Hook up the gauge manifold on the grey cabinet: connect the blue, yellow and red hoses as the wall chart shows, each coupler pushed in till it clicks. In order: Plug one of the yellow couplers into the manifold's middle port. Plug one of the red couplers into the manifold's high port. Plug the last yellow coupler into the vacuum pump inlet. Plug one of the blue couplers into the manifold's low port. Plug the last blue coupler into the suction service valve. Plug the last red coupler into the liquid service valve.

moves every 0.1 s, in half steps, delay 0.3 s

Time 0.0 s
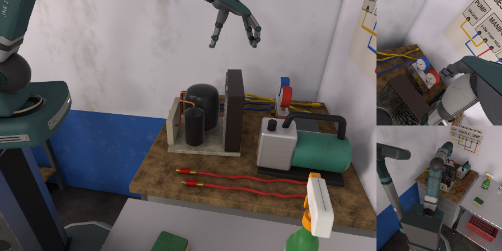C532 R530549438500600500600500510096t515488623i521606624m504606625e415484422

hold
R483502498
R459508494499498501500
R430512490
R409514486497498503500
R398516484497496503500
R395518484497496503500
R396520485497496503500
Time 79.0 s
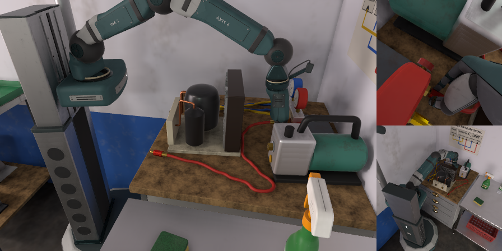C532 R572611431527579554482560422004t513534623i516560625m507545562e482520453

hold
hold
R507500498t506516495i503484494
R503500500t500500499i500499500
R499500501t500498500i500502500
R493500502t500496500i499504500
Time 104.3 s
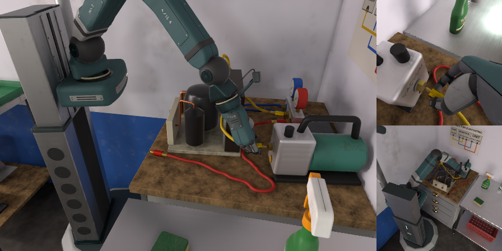C532 R545607394555577532495541409005t512533624i517560624m507545563e460500443

R511500500
R511502500
R513502498
hold
Rt507530487
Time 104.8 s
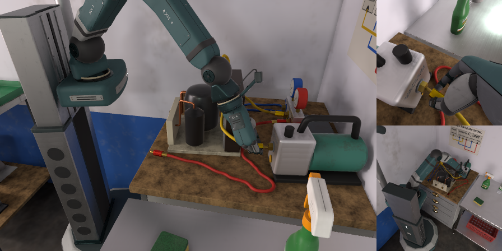C532 R546607394555577532496541409005t512533624i516560624m507545563e460500443

hold
Rt504531487i505476488
hold
R507504498
R508504500499498501500
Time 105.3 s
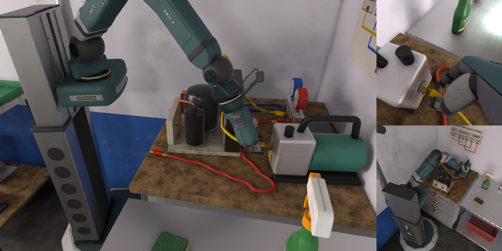C532 R546607394555577532496541409006t514531624i516559623m507545563e461500443

R510502498499496501500
R510502495499494504500t504532486i505476489
R511500494497490506500
R511500494496488507500
R511500491496486507500t504531487
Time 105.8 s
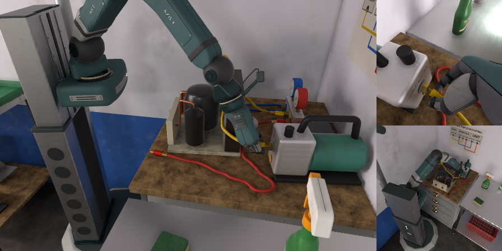C532 R547607394553578533497541409006t514531624i516559623m507545563e461501443

R510498493497486509500
R510498493497486509500t503532486
R511498491497488509500
R512498493499492504500
R511500494
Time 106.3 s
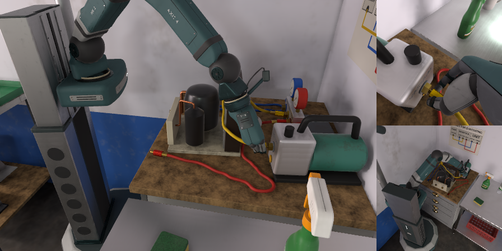C532 R548607393542583537505539408006t516531624i516559623m507545563e462502442

R510500495499498499500t501531486
Rt501533485
hold
Rt502531486
Rt502532486
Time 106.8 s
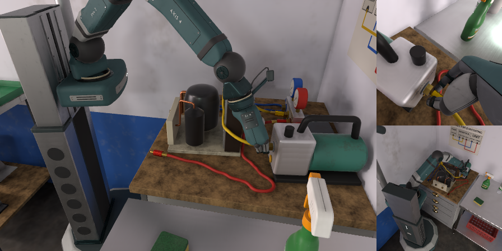C532 R548607392539584538507539408006t516531624i516559623m507545563e463503441

hold
hold
hold
hold
hold
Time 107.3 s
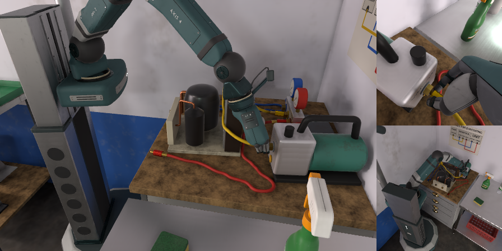C532 R548607392539584538507539408006t516531624i516559623m507545563e463503441

hold
hold
hold
hold
hold
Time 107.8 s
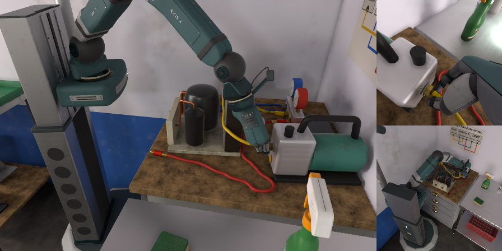C532 R548607392539584538507539408006t516531624i516559623m507545563e463503441

hold
Rt502533485i504477489
hold
Rt501532486
hold
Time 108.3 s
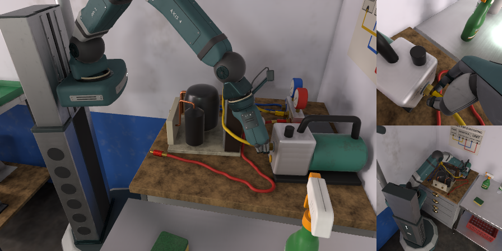C532 R548607392539584538507539408006t516531624i516559623m507545563e463503441

Rt503532485
Rt504531486
Rt504532486i502479490
hold
Rt502530487i504478490
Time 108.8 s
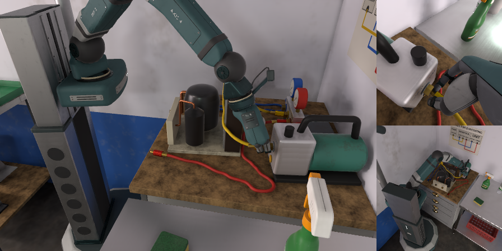C532 R549606392539584538507539408004t516533623i519558624m507545563e463503441

Rt501530486i503484492
Rt500529486
hold
Rt501519491i498484492
R510502501i497486493
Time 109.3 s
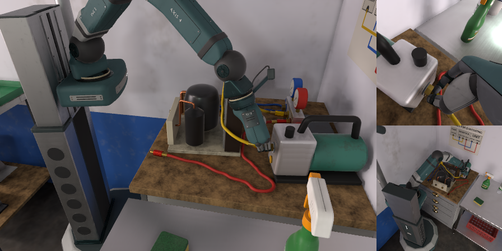C532 R548606392539584538507539408000t518543621i522551621m507545563e463503441

R504502504t505510496i499488494
R500502500t507511496i501487494
Rt505488508i497512507m499499512
R500500500t506489508i497512507
Rt506492506i498507505
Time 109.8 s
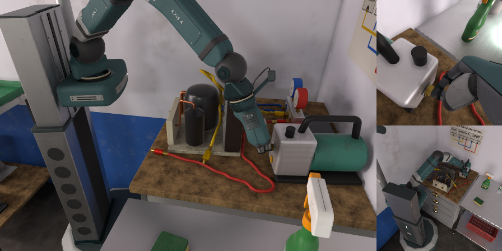C532 R549607392539584538507538408000t509552617i519544619m507545563e463504441

Ri499502502
Rt508503500i501495498m500500499
Rt509517493i503483491m500500497
Rt511527486i506474484
Rt510521489i504479487
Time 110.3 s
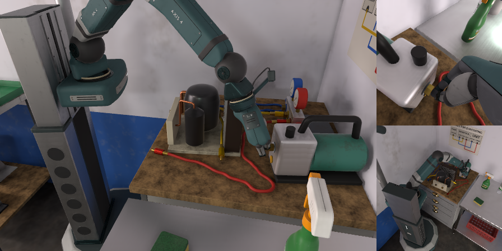C532 R549607392539584538507538408000t508548622i518547624m506544574e463504441

R500500503t508502498i500499498m500499500
R499500504t505481504i497520505m500499501
Rt504475504i497522505
R490500502503504503500t504476505i496525506m500500502
R477498501509510505500i497521505
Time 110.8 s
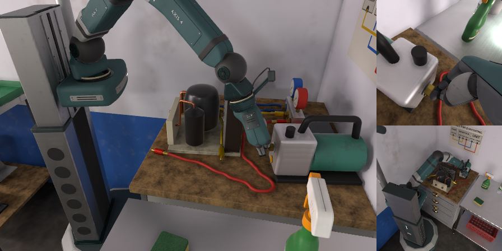C532 R549607392539584538507538408000t509551619i519541619m506544573e463504441

R466496501513514509500t504493501
R465496503515516511500
R473496502512512508500
R487498499
R496500499
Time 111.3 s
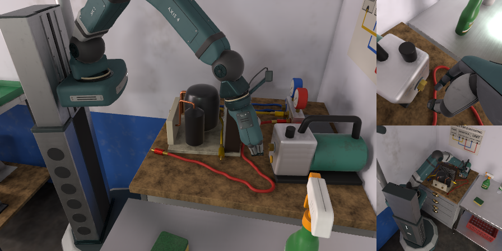C532 R543606393538583541497545411013t514528624i515566625m506544575e461502441

hold
Rt500504500i500495500
R500500500500500500500
Ri500495500
Rt500503500i500495500
Rt500503500i501495500
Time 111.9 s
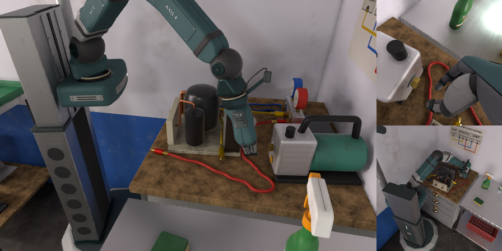C532 R542606393538583542494547412010t515529624i515564626m506544574e461501441

Rt500503500i501494500
Rt500503500i501494500
Rt500503501i501494500
Rt500503500
Rt500504500i500497499
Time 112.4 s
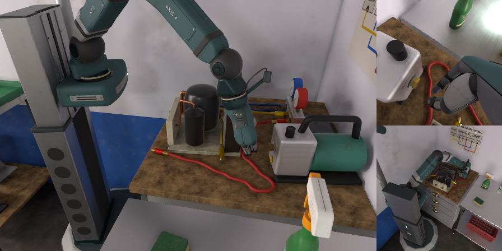C532 R542606393538583542494547412002t515534624i516556626m506544574e461501441

Rt500505500
hold
Rt500505500
Rt500504499i501496499m500500499
Rt501509497i502490497m500500497
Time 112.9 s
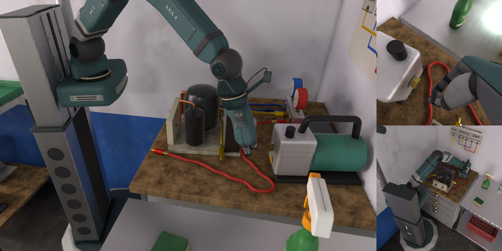C532 R542606393538583542494547412000t515538625i517551625m506544574e461501441

Rt501515494i503483494
Rt502519492i503480491m500500497
Rt502517493i503484493m500500497
Rt502516494m500500497
Rt503519493i504482492m500500497
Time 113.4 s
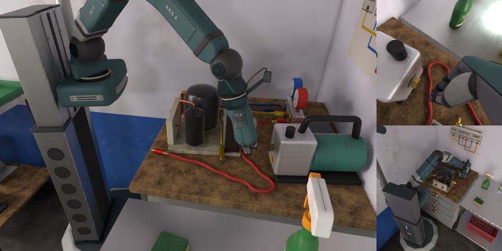C532 R542606393538583542494547412000t515541624i517550625m506544572e461501441

R496498499501504501500t502516494i503485494
R490498496506512503500t502503497i501498498m500500502
R483496492511522505500t501488500i499513500m500500505
R478494491514528508500t500483500i498519501m500500506
R477492489514530508500t500485501i498517501m500500502
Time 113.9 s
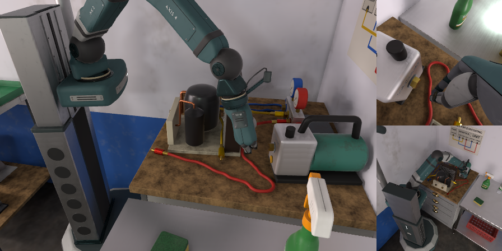C532 R541606393538582542492548413000t514542624i517551625m506544568e460501441

R474494490514532508500i499509500m500500502
R474494490514534508500
R474492490514534508500
R476492488513534509500
R474494490513534509500
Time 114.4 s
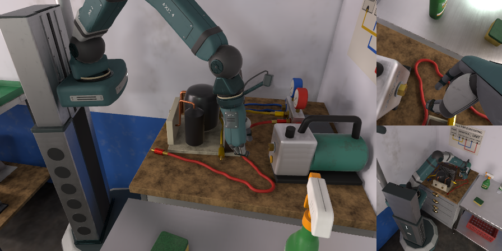C532 R535604390544580541467557425017t515525624i515569626m506544574e459501439

R474494490513532512500
R476494491513532512500
R477496495513532512500
R482498499512532514500
R485500505512530517500
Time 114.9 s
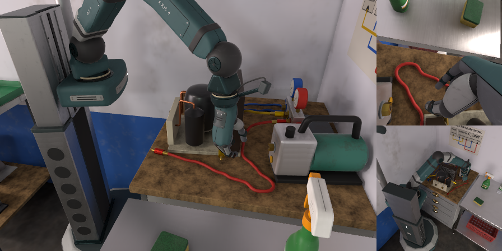C532 R529602387549579536442561446018t515524624i515569625m506544574e458502437

R486502509513530518500
R489504512512530519500
R489504512511530521500
R489504512511528521500
R489504512509528522500
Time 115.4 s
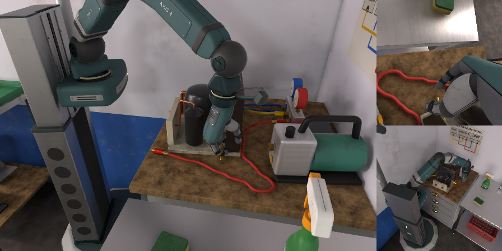C532 R524602388547582531421555472018t515524624i515569625m506544574e460505435

R489504512509528522500
R488504510508528524500
R492506514506526525500
R496512521507524528500
R507522531508520529500
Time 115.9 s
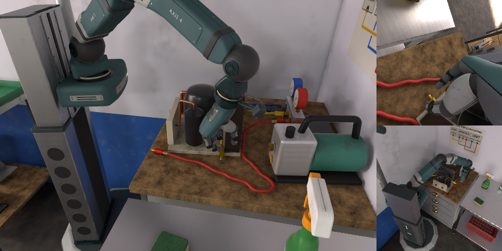C532 R521604391538589526408540499018t515524624i515569625m506544574e465511433

R514530541508514532500
R515530539507510531500
R514526532505508524500
R506516520502506516500
R502508510
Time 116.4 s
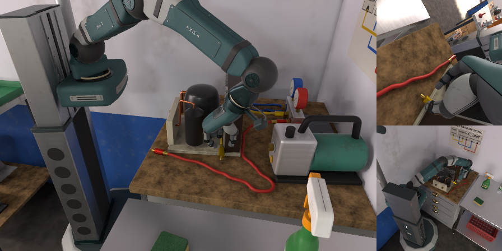C532 R521609398519595527403514518018t515524624i515569625m506544574e474525432

hold
hold
hold
hold
R499514507500498500500
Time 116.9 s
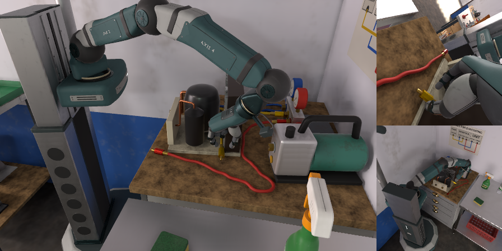C532 R522612402510596527402504522018t515524624i515569625m506544574e476529433

R498528514
R499534518501496501500
R501530517
R499526513500498500500
R499520510
hold
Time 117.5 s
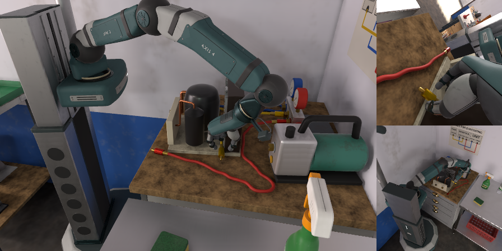C532 R522617405509596528402504520018t515524624i515569625m506544574e478530434

R500504500
hold
hold
hold
hold
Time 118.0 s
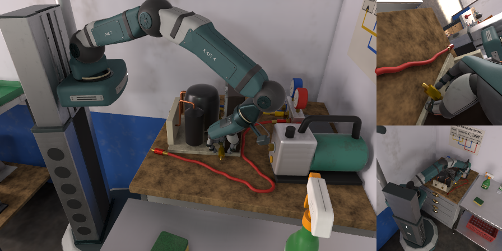C532 R522620406509596528402504519018t515524624i515569625m506544574e478531434

Rt500506500i500495500
hold
R500498500t500506500i500494500
Rt500505500i500494500
Rt500504500i500494500
Rt500504500i500498500
Rt500506498i501492497m500500499
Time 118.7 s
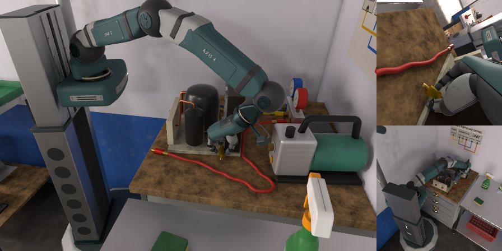C532 R522620406509596528402504519009t515530624i515564626m506544574e478531434

Rt502518493i504480492m500500497
Rt503529487i506470486
Rt504532486i506469485m500500497
Rm500500497
Rm500500497
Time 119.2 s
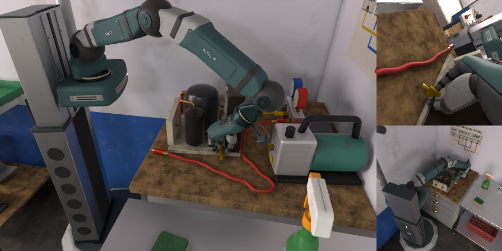C532 R522620406509596528402504519005t515533624i516561625m506544573e478531434

Rt504531486m500500497
Rm500500497
hold
Rm500500497
hold
Rm500500497
hold
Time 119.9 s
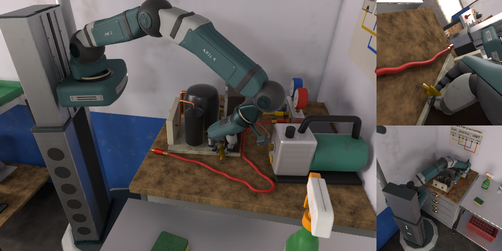C532 R522620406509596528402504519004t515534624i516560625m506544566e478531434

hold
R491476497494502495500
R483454492490506488500
R477442492484508479500
R477446492481506477500
R480448495479506472500
R481448496478504471500
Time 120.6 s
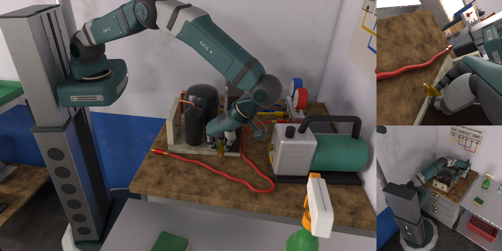C532 R520614405516596522403511521004t515534624i516560625m506544563e472518436

R484446499479502470500
R490446499479502472500
R496448502479500472500
R499448504479498470500
R497448506479496470500
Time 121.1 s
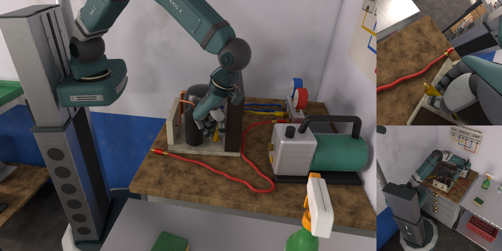C532 R517602403539592505409537521004t515534624i516560625m506544563e460500443

R499448504479494472500
R499450501479490472500
R499452501479486472500
R499452501479484475500
R500452503479482478500
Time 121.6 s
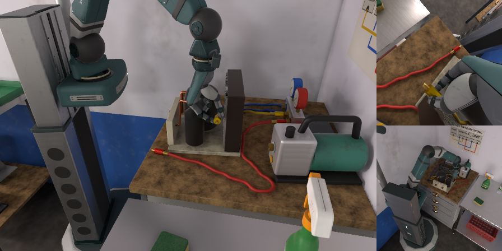C532 R517587404564576489424565508004t515534624i516560625m506544563e442484456

R501452501478482479500
R501452501477480481500
R501450501477478484500
R501446501475478485500
R503442500476476488500
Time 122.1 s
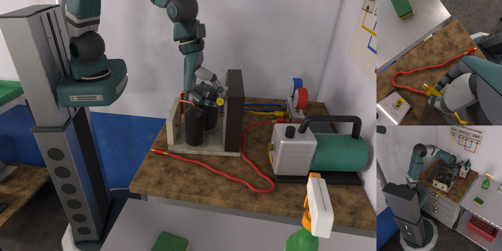C532 R518574404580559487440578483004t514534624i516561625m506544563e429478465

R503442497474476490500
R499450480471480490500t506530486m500501499
R496460458470484491500
R491474434471492492500
R490486417473498494500
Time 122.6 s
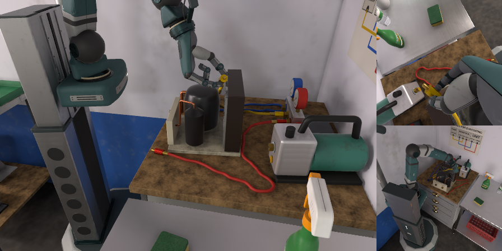C532 R518559404588546493456577454004t515534624i516561625m506544563e420476471

R487492408477502495500
R486494407483504501500
R483510413489506503500
R483532424496508504500t500530486
R480558448502508504500
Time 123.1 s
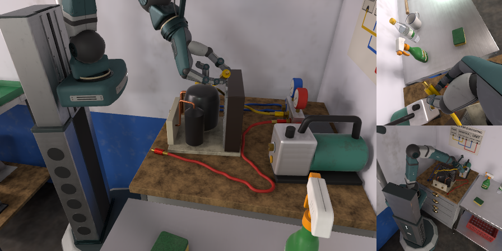C532 R517554385591539488463567436004t518534624i515561625m506545563e423477466

R478578471506506505500
R478588485513506509500
R481590488519508512500
R483586489524512512500
R481582491527518509500
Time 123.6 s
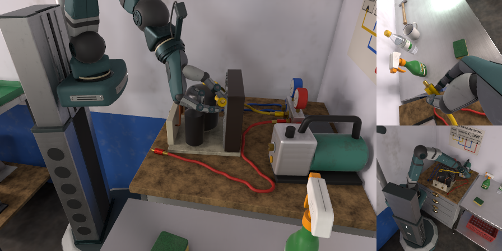C532 R513567371588544484456565438004t519534624i515561625m506545563e430480456

R483578492527522506500t498529486i506468484
R484580493524522506500
R490580496516512507500
R496574502507500507500
R510550512499484507500
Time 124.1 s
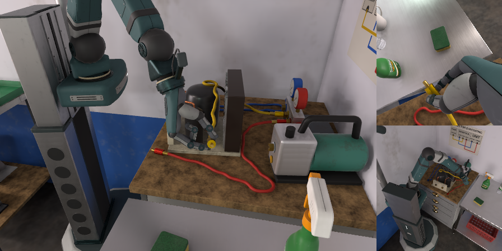C532 R509589370582555483443572461004t519534624i516561625m506545563e438486445

R525524520493472510500
R530508523490466510500
R530502523490464510500
R528502523490464510500
R526502522490466510500t497529487
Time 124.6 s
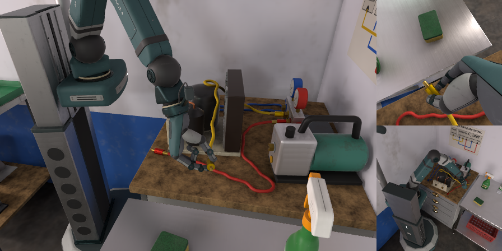C532 R511603373579561492442569457004t519534623i516561625m506545563e444491441

R526502522489466509500
R528500520490464510500
R528500520490464510500
R528500520490466510500
R529502522490466507500
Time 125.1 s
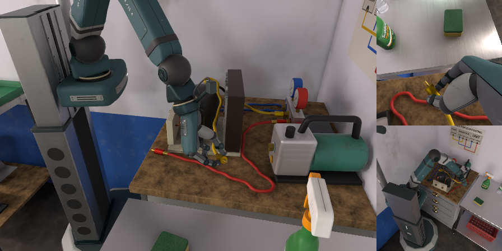C532 R518604379572568511453560435004t519534624i516561625m506545563e447492441

R530502523490466507500
R532502527490466507500
R536502529490464507500
R546504532490466507500t496529487
R555506532493468507500
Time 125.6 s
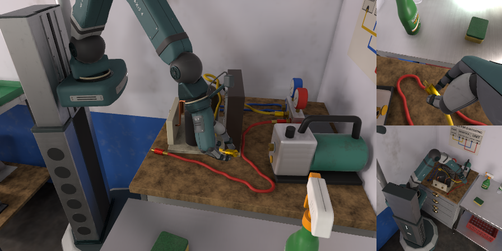C532 R524604385560575526471551419004t519534624i516561625m506545563e450493442

R557506524496476504500
R551506512499486501500
R533504506500494500500
R513500504500498500500
R501500501
